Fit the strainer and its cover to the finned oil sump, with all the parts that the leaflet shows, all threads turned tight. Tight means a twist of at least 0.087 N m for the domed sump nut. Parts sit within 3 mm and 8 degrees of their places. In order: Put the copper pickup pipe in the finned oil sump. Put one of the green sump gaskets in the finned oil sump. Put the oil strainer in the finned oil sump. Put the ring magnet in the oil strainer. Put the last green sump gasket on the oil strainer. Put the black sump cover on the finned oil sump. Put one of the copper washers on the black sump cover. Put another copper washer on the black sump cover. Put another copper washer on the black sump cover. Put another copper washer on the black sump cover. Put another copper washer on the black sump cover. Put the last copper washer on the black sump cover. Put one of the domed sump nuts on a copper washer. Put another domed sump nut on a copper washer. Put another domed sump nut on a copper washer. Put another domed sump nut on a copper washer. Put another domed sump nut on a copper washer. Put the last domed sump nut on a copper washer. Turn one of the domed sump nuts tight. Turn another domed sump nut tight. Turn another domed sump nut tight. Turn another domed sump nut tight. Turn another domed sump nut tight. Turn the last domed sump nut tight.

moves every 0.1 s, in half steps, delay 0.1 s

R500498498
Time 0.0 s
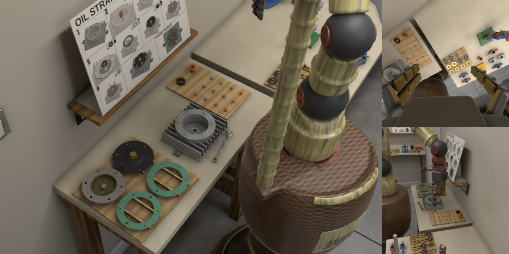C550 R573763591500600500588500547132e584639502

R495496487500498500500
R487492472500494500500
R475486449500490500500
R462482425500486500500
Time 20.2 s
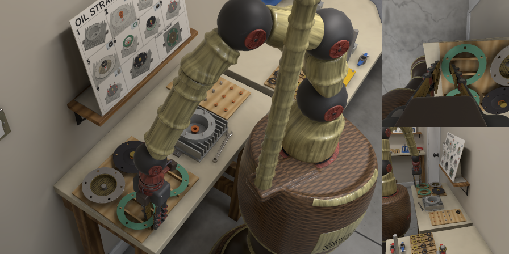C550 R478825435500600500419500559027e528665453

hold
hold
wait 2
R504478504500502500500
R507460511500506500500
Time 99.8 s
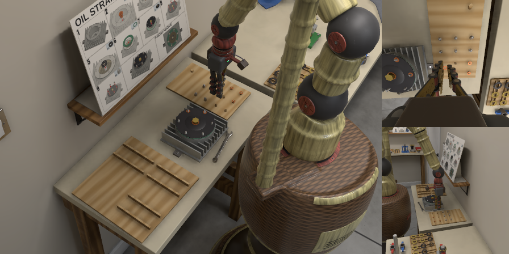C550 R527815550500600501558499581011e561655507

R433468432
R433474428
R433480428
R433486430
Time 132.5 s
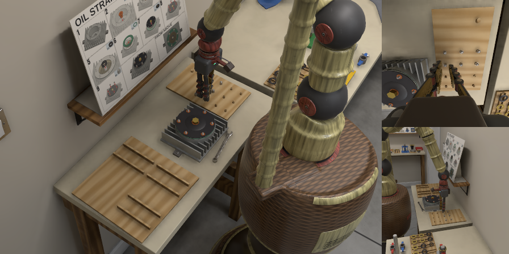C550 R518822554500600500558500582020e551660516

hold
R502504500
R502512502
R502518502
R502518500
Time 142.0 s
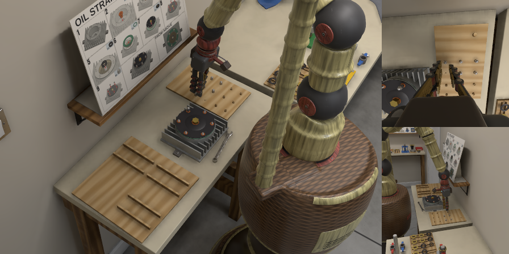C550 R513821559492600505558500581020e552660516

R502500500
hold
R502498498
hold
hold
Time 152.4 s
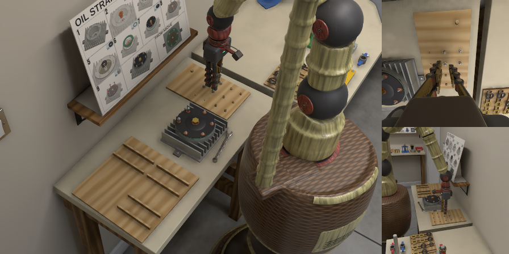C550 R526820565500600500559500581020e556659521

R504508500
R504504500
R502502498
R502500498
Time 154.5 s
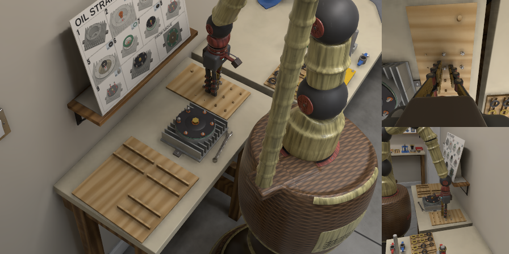C550 R526827565500600500559500581015e553664525

hold
hold
hold
hold
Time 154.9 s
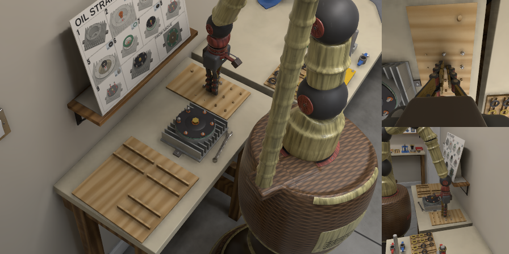C550 R526827565500600500559500581007e553664525

hold
hold
hold
hold
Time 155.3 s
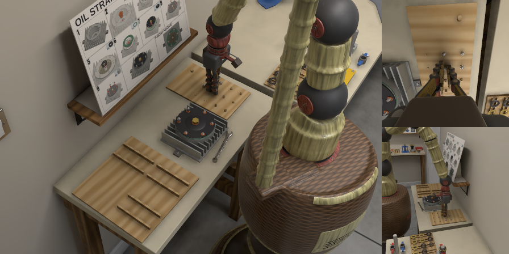C550 R526827565500600500559500581006e553664525

R502480496500496500500
R499462490500492500500
R489444469500480500500
R480436445500470500500
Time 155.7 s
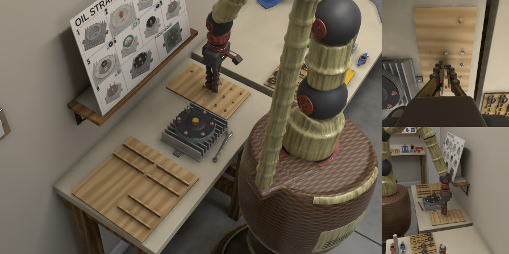C550 R525824564500600500556500583006e554661523

R474438429500462500500
R471446420498456500500
R467452418498454500500
R465454416496452500500
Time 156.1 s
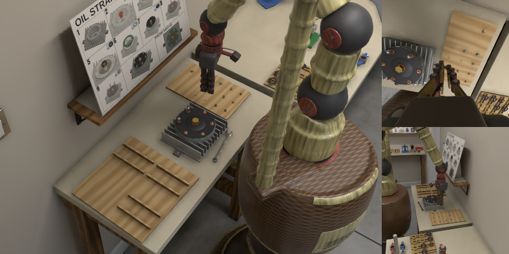C550 R519810548500600501528499596006e557652508

R466460412496450500500
R466464410498450502500
R464472409498452502500
R464482407496454500500
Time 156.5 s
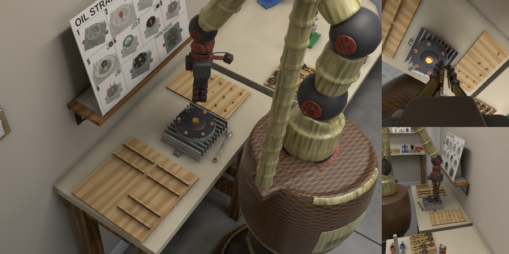C550 R510802529500600501491499600006e559646495

R466502410496456500500
R467520416498460502500
R477530437498470502500
R488534460498480502500
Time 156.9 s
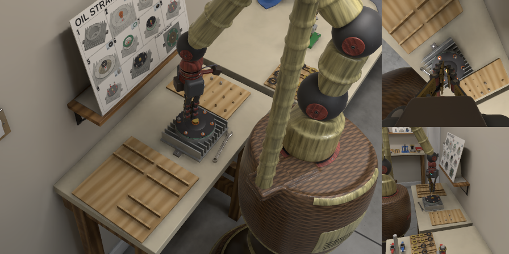C550 R503802512500600501464499593006e557646488

R494528481498488502500
R499520492
R502512496
R502506498
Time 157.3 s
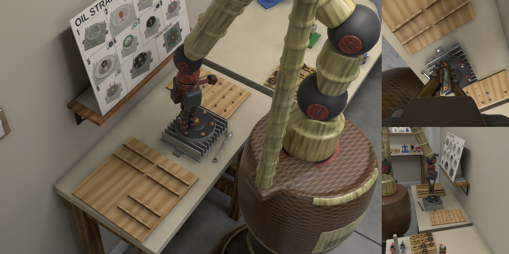C550 R501809507500600500454500589006e551649488

R502502498
R502500500500498500500
R502500500
hold
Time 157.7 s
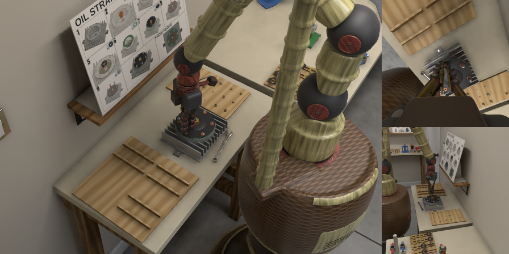C550 R501810507500600500453500588006e550650489

hold
R502496498
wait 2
R502498500
R502502500
R502506498
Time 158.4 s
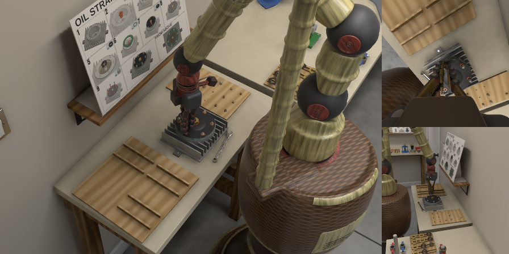C550 R501811507500600500453500588006e550650489

hold
R504500498
R506500499
hold
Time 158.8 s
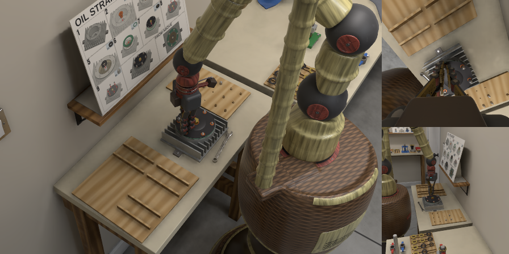C550 R501812507500600500453500588006e549651489

R504500500
R502502500
R500500500
R500500500
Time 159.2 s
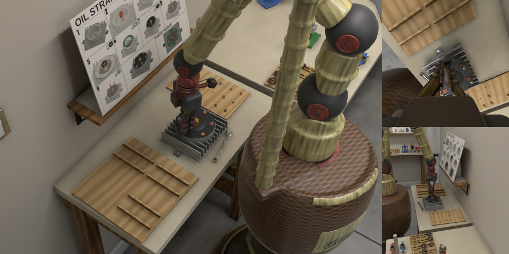C550 R501812507500600500453500589006e548651489

R502500500
hold
R502500498
hold
hold
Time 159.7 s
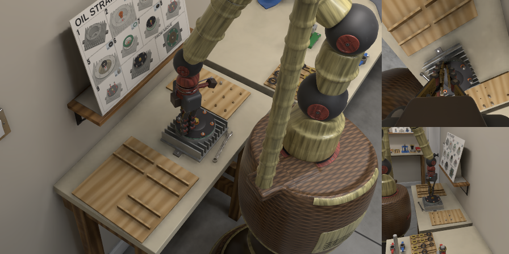C550 R501812507500600500453500589006e548651489

R502500500500550500500
R502500500500600500500
R502500500500618502500
R502500500500620502500
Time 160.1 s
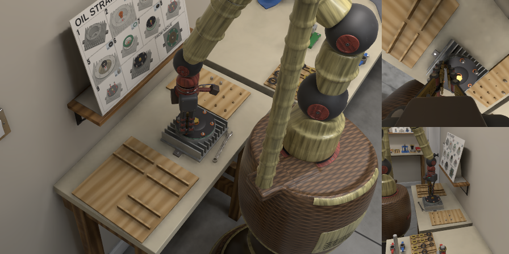C550 R501813507500600500488500599006e548651489

R502500500500620500500
R502500500500612500500
R502500500500570502500
R502500500500526502500
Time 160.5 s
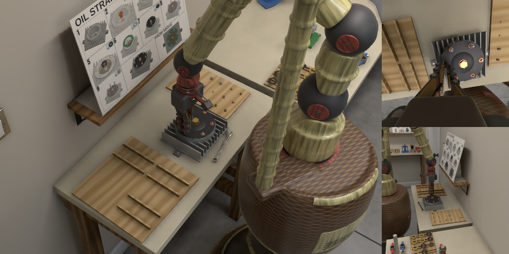C550 R501813507501600500568500573006e548651489

hold
hold
R502496498500500500500
hold
hold
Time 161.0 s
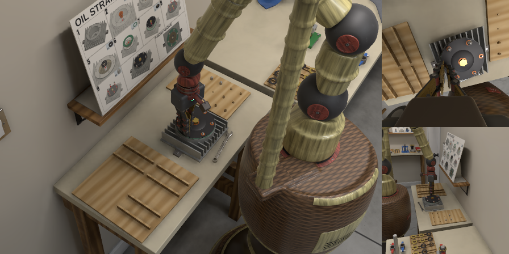C550 R501813507500600499576500565006e548651489

hold
R502496500500500500511
hold
hold
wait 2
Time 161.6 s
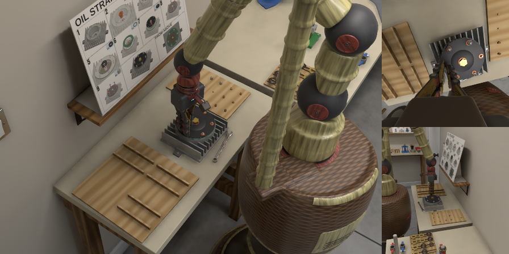C550 R501812507500600499576500565009e548651489

R504498498
R504496498
R504482500
R503464506502498500503
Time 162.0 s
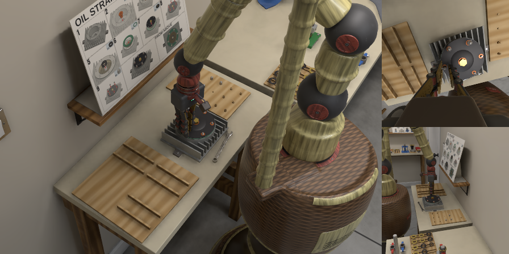C550 R501813507500600499576500565017e548651489

R511452531502496502500
R521450561502492502500
R531468586502490502500
R531492602504490502500
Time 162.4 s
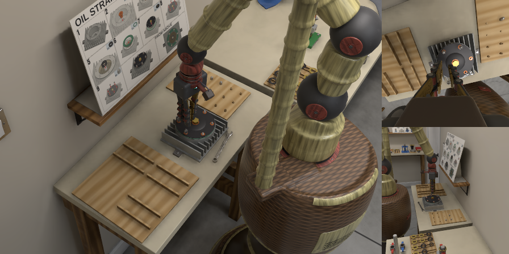C550 R503805512499600500575500567017e556646489

R534510606504488500500
R535518604506488501500
R535522602506488503500
R535522602506488503500
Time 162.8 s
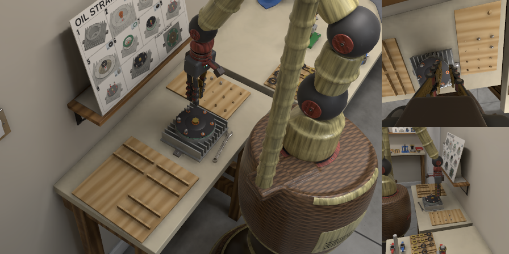C550 R510805536497600502568501573020e558648499

R535524604506488503500
R533528602506488503500
R529536586504490500500
R523544567504494500500
